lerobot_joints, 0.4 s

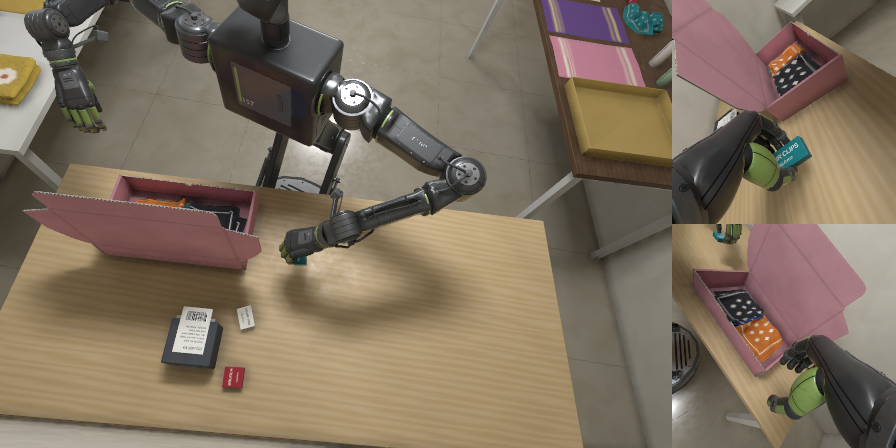R joints 95 110 -83 124 114 -69 -32, 298 -391 251, 0 -1 -100, 71 70 0, 50, tips 15 14 124, 21 79 125, 4 79 125, -12 80 122, -28 82 109. L joints 73 83 -90 129 93 -44 -26, 336 234 117, 0 0 -100, -42 91 0, 30, tips 15 -23 124, 21 -68 125, 4 -68 125, -13 -67 122, -28 -64 109. Torso joints 436. Base. Camera 669 399 1082, -42 -10 -90, -43 90 10
{"right_j1.pos": 95.1, "right_j2.pos": 109.8, "right_j3.pos": -82.6, "right_j4.pos": 123.6, "right_j5.pos": 114.1, "right_j6.pos": -69.3, "right_j7.pos": -32.2, "right_grip.pos": 52, "right_thumb_x.pos": 15.1, "right_thumb_y.pos": 14.4, "right_thumb_z.pos": 124.1, "right_index_x.pos": 20.9, "right_index_y.pos": 78.9, "right_index_z.pos": 125.3, "right_middle_x.pos": 3.9, "right_middle_y.pos": 79.4, "right_middle_z.pos": 125.1, "right_ring_x.pos": -12.2, "right_ring_y.pos": 79.9, "right_ring_z.pos": 121.6, "right_little_x.pos": -27.9, "right_little_y.pos": 81.9, "right_little_z.pos": 108.8, "left_j1.pos": 73.3, "left_j2.pos": 82.6, "left_j3.pos": -90.3, "left_j4.pos": 128.5, "left_j5.pos": 93.2, "left_j6.pos": -43.8, "left_j7.pos": -25.8, "left_grip.pos": 31, "left_thumb_x.pos": 14.9, "left_thumb_y.pos": -23.0, "left_thumb_z.pos": 124.4, "left_index_x.pos": 21.0, "left_index_y.pos": -68.0, "left_index_z.pos": 125.4, "left_middle_x.pos": 4.2, "left_middle_y.pos": -67.9, "left_middle_z.pos": 125.4, "left_ring_x.pos": -12.6, "left_ring_y.pos": -67.3, "left_ring_z.pos": 122.0, "left_little_x.pos": -27.7, "left_little_y.pos": -64.0, "left_little_z.pos": 109.4, "t1.pos": 435.8, "forward.pos": 0.0, "left.pos": 0.0, "turn_left.pos": 0.0}

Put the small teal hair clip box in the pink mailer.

{"right_j1.pos": 95.1, "right_j2.pos": 109.8, "right_j3.pos": -82.6, "right_j4.pos": 123.6, "right_j5.pos": 114.1, "right_j6.pos": -69.3, "right_j7.pos": -32.2, "right_grip.pos": 51, "right_thumb_x.pos": 15.2, "right_thumb_y.pos": 14.3, "right_thumb_z.pos": 124.1, "right_index_x.pos": 20.9, "right_index_y.pos": 79.0, "right_index_z.pos": 125.3, "right_middle_x.pos": 3.9, "right_middle_y.pos": 79.5, "right_middle_z.pos": 125.0, "right_ring_x.pos": -12.2, "right_ring_y.pos": 80.1, "right_ring_z.pos": 121.7, "right_little_x.pos": -27.7, "right_little_y.pos": 81.3, "right_little_z.pos": 109.5, "left_j1.pos": 76.7, "left_j2.pos": 71.4, "left_j3.pos": -94.6, "left_j4.pos": 135.4, "left_j5.pos": 75.2, "left_j6.pos": -43.9, "left_j7.pos": -0.4, "left_grip.pos": 16, "left_thumb_x.pos": 15.1, "left_thumb_y.pos": -38.0, "left_thumb_z.pos": 121.4, "left_index_x.pos": 20.3, "left_index_y.pos": -59.4, "left_index_z.pos": 123.4, "left_middle_x.pos": 4.3, "left_middle_y.pos": -64.1, "left_middle_z.pos": 124.3, "left_ring_x.pos": -12.8, "left_ring_y.pos": -64.5, "left_ring_z.pos": 120.8, "left_little_x.pos": -27.7, "left_little_y.pos": -63.6, "left_little_z.pos": 109.4, "t1.pos": 435.5, "forward.pos": -0.1, "left.pos": -0.3, "turn_left.pos": 0.0}
